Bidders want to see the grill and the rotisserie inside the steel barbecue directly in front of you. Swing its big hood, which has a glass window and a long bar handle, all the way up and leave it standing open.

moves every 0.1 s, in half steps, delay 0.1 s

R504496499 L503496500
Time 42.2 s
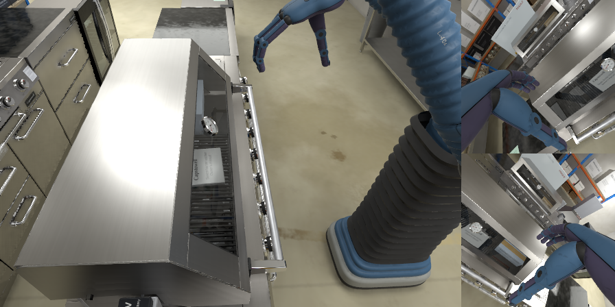C545 R533550536500600500400500495116t515473639i523611642m506611642r489611637e639577582 L534571390500600500600500505116t515527639i523389642m506389642r489389637e637602347

L508510500500500506500t500497501i500504500m500504500r500504500
L516530502498500513500t500494502i500507500m500507500r500507500
L523554500500500520500t500491502i500510500m500510500r500510500
L527572502500500525500t500490501i500511500m500511500r500510500
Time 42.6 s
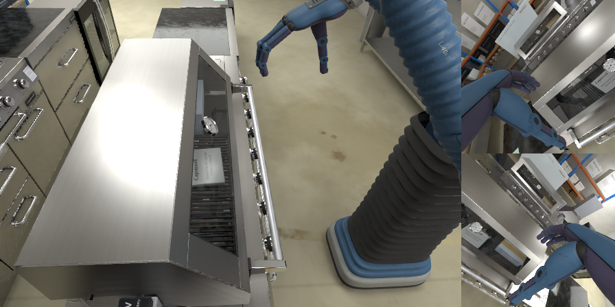C545 R533550537500600500400500495116t515473639i523611642m506611642r489611637e639577582 L536578390491600499599509505109t515521641i523396642m506396642r490396637e638611340

L530586502498500530500t500491503i500511500m500511500r500511500
L534596503500500531500t500491501i500511500m500511500r500511500e538602421
L535600505501500533500t500489500i500510500m500511500r500511500e546598424
Re493506484 L535600508500502534500t500488500i500510500m500511500r500511500e552594430
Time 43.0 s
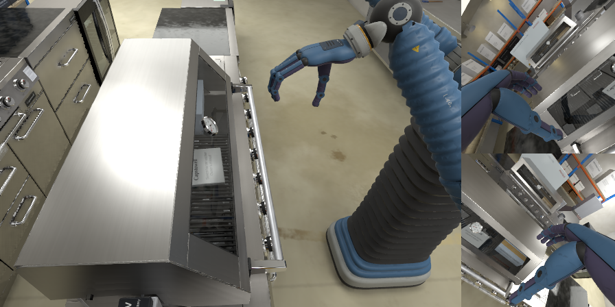C545 R533549536500600500400500495116t515473639i523611642m506611642r489612637e639576582 L541597391467595498594533505082t515508643i523410642m506410642r490410637e647631322

L532608507498502533500t500496499i500505500m500505500r500505500e553600440
Re496496493 L530598507500500531500t500496500i500505500m500505500r500505500e554588447
L532598507500500531500t500496498i500504500m500504500r500504500e560582447
R503508506 L532614507500500531500t500493499i500504500e560594455
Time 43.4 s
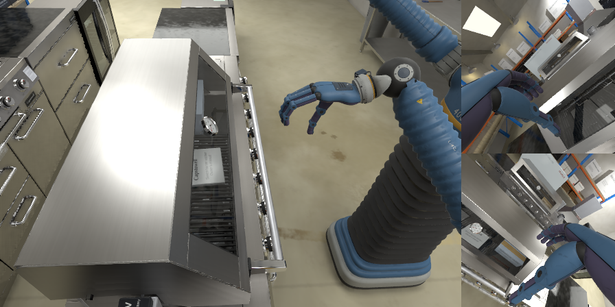C545 R533550536500600500400500495116t515473639i523611642m506611642r489612637e639577582 L547620392445584497584555504069t515502643i523418642m506418642r490417637e660650309

L530602507498500533500t499500500i500501500m500501500e557588467
L530598507498500533500t500493502i500506500m500503500e560578470
L530610507498500533500t500498500i500501500m500501500e561584474
R503500503 L527610507498500533500t500495501i500502500m500501500e557590484
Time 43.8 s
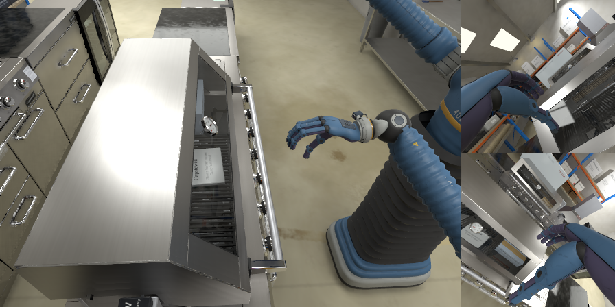C545 R533550536500600500400500495116t515473639i523611642m506611642r489612637e639577582 L552642393426567496567574504059t515496644i523423642m506421642r490419637e673668301

L524606507498500535500t500501499i500497500m500499500e557590489
L524608507498500535500m500499500e555592496
L524608507498500535500e555596505
L521608507498500535500e552598513
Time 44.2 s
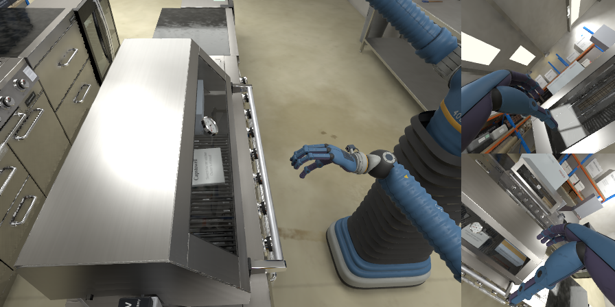C545 R533550536500600500400500495116t515473639i523611642m506611642r489612637e639577582 L556664395411546496546589502061t515497643i523420642m506420642r490419637e686687300

L517604506497500537500e548594520
L517602506498500538500e541592527
L513598504498498538500e534586532
L510596504497498537500e525578537
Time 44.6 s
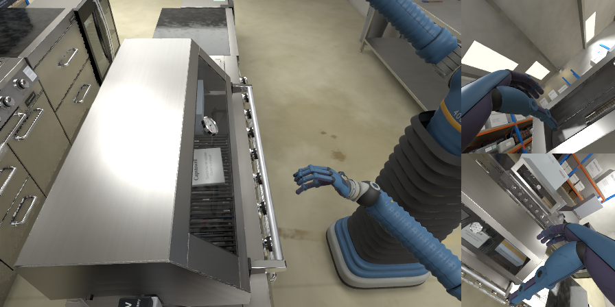C545 R533550536500600500400500495116t515473639i523611642m506611642r489612637e639577582 L559685396402520495520598501061t515497643i523420642m506420642r490419637e696705304

L506590506498498535500e516570540
L504586504500500537500e505562542
L501582504500500534500e495552541
L500580506497500528500
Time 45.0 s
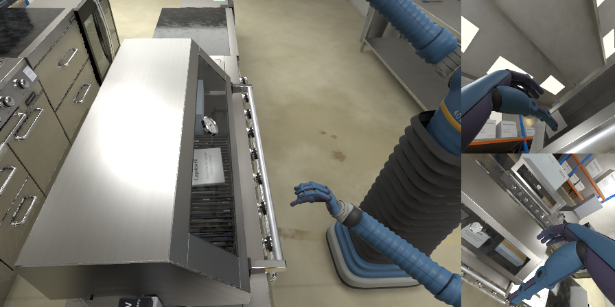C545 R533550536500600500400500495116t515473639i523611642m506611642r489612637e639577582 L560703396400494495494600500061t515497643i523420642m506420642r490419637e699718312

L491578506498500518500
L482578504
L472560502
L465534501
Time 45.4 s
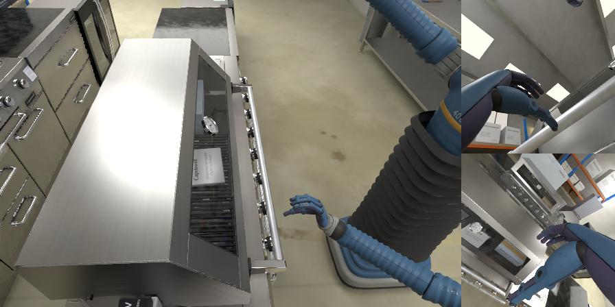C545 R533550536500600500400500495116t515473639i523611642m506611642r489612637e639577582 L556719397401486496486599500061t515497643i523420642m506420642r490419637e696725319

L472512500
hold
L500498500
hold
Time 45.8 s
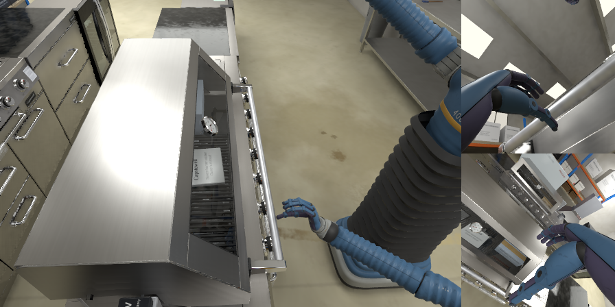C545 R533550536500600500400500495116t515473639i523611642m506611642r489612637e639577582 L552721397401486495486599500061t515497643i523420642m506420642r490419637e694726321

hold
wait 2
L503492500
L504492501
hold
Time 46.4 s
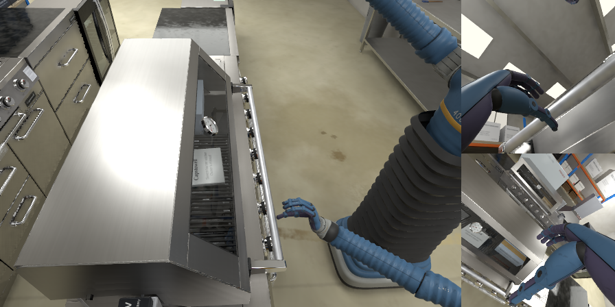C545 R533550536500600500400500495116t515473639i523611642m506611642r489612637e639577582 L552720397401486495486599500061t515497643i523420642m506420642r490419637e694726321

hold
L497496500t500499500
L476494498t500496501i500504500m500504500r500504500
L453492498t500495501i500505500m500505500r500505500
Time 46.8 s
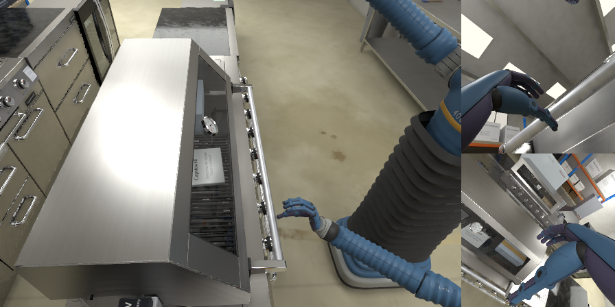C545 R533550536500600500400500495116t515473639i523611642m506611642r489612637e639577582 L552720397401486495486599500061t515496643i523420642m506420642r490419637e692726322

L446492499t500495501i500505500m500505500r500505500e457496525
L452494499t500496500i500505500m500505500r500505500
L465492498t500497500i500505500m500505500r500505500
L476494498t500496500i500505500m500505500r500505500
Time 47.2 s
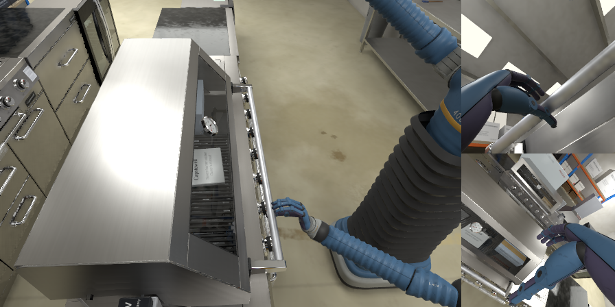C545 R533550536500600500400500495116t515473639i523611642m506611642r489612637e639577582 L540720396401486495486599500048t515491644i523427642m506427642r490426637e685725326

L486492500t500501500i500505500m500505500r500505500
L490492501i500505500m500505500r500505500
L494490500i500505500m500505500r500505500
L497492500t500499500i500505500m500505500r500505500
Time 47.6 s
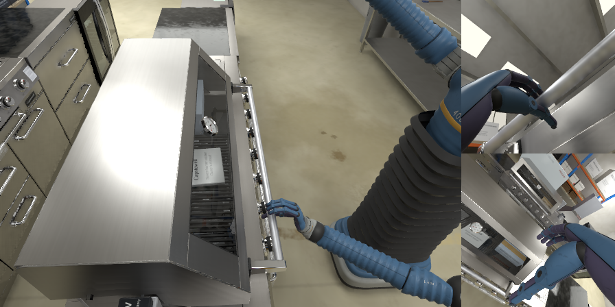C545 R533550536500600500400500495116t515473639i523611642m506611642r489612637e639577582 L537720396401486495486599499045t515494644i523433642m506434642r490433637e684725327

Lt500499500i500505500m500505500r500505500
L499494501t500499500i500505500m500505500r500505500
L500492500t500499500i500505500m500505500r500505500
L501488501t500499500i500505500m500505500r500505500
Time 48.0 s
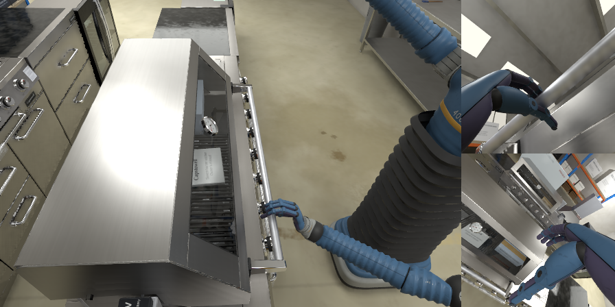C545 R533550536500600500400500495116t515473639i523611642m506611642r489612637e639577582 L537719396401486495486599500040t515495643i523439642m506440642r490439637e683725327

L503478500t500499500i500505500m500505500r500505500
L506464500t500499500i500505500m500505500r500505500
L507442502500500497500t500499500i500505500m500505500r500505500
L507418502t500499500i500505500m500505500r500505500
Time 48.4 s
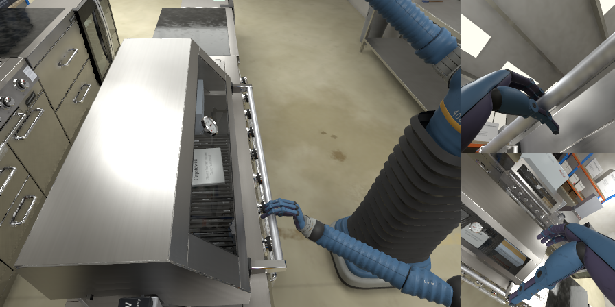C545 R532550536500600500400500495116t515473639i523611642m506611642r489612637e639577582 L537716396401487495487599499047t515508641i523446642m506446642r490445638e684724326

L506390500501500496500t500495502i500505500m500505500r500505500
L503374500500500494500t500490504i500505500m500505500r500505500e489464474
L499368501500500494500i500505500m500505500r500505500e482460479
L492370500502500493500t499476508i499503498m500501499r500505500e479462484
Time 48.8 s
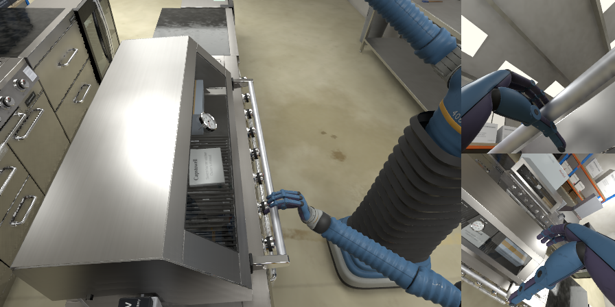C545 R533550536500600500400500495116t515473639i523611642m506611642r489612637e639577582 L538698396401490495490600499061t516528635i523452642m506453642r490452638e684718320

L484374498500500492500t500462511i498508495m500503497e473464490
L479376498502500493500t500450512i497512492m500505495e469466494
L472378497500500494500t501448512i497512493m500506496e460464500
R503498503 L465376498500500494500t501454509e453460504
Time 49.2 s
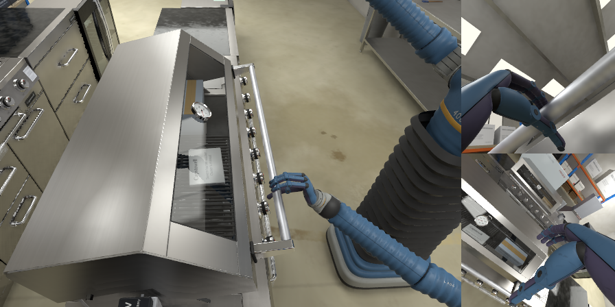C545 R533550536500600500400500495116t515473639i523611642m506611642r489612637e639577582 L537676396400496495496600500039t514514640i521463636m506458638r490456638e680711317

L459382498t501462506i499504498e450460509
L455386497500500497500t501464504e448458512
L452388497500500494500e446454513
L451388495500500494500e443450513
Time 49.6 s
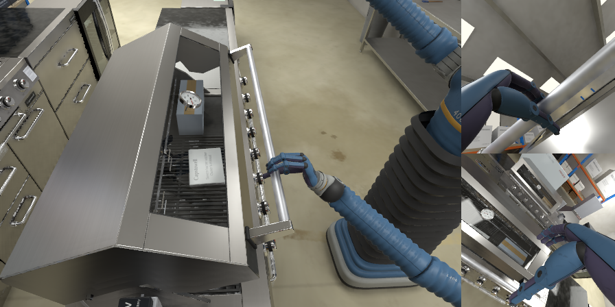C545 R533550536500600500400500495116t515473639i523611642m506611642r489612637e639577582 L530654396400500496500600500025t514500645i521461637m506459638r490456638e672702318

L448392495500498494500t502472502i498507496e442448518
L445394498500498494500e440448522
L442396498500500494500e440444525
L439400495500500494500e440440525
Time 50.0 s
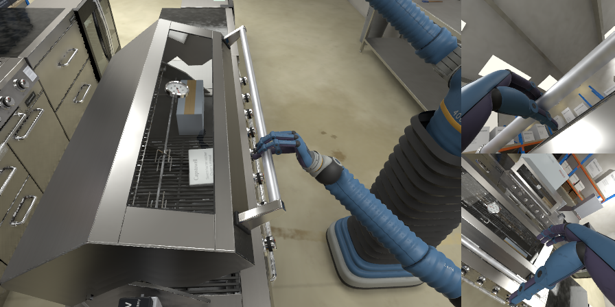C545 R533550536500600500400500495116t515473639i523611642m506611642r489612637e639577582 L520633396400504495504600500021t514495646i520460638m506459638r490456638e661691321

L436404495502500493500e442440529
L434408495500500492500e442438532
L432410496499500493500e443436536
L429414496500500494500i499509495e443432539
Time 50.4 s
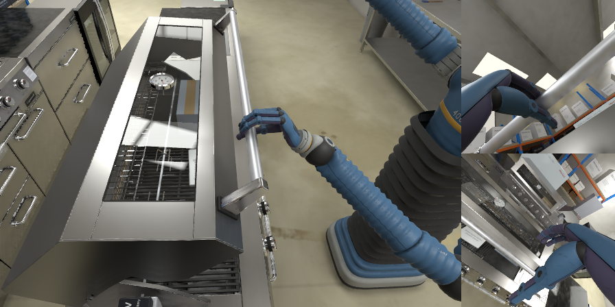C545 R533550536500600500400500495116t515473639i523611642m506611642r489612637e639577582 L507615395401509495509600500018t514492646i520459639m506459638r490456638e650678326

L427416496502500493500
L424420496500500492500i499510494
L424422496500500492500t501480501
L422424498500500494500e450428557
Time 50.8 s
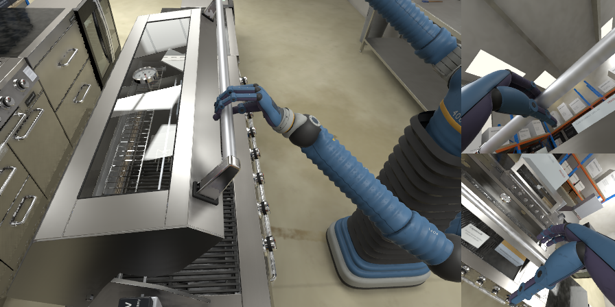C545 R533550536500600500400500495116t515473639i523611642m506611642r489612637e639577582 L490599394401514495514599501016t515490647i522459639m506459638r490456638e639663335

L421428499500500494500
L421432499500500494500
L421436499500502494500t499483500
L421440499499502493500e454424590
